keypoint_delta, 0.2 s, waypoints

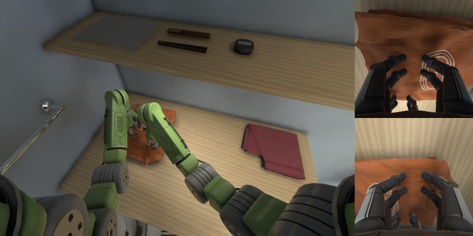R -109 705 355, -3 100 5, -26 4 -97, 31, tips 18 -23 147, 18 23 147, -18 23 147, -18 -23 147. L -235 707 425, 6 100 2, 25 -3 97, 30, tips 19 23 147, 18 -23 147, -18 -23 147, -18 23 147. Base. Head 0 54. Camera 797, 0 81 58, 100 0 0

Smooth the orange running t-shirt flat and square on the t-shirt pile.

R497499513500499498502500506t500500500i500499500m500500500r500500500 L498497508499500507496501498i500500500m500500500r500500500 B500500500
